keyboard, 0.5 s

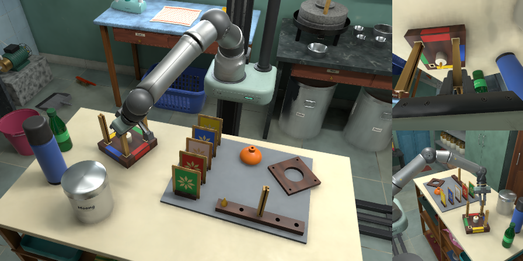R -253 738 795, -42 85 33, -61 0 -79, 16. Camera 884, 1 67 74, 100 -1 0

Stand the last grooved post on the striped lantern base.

> d1 r1 s1 z22
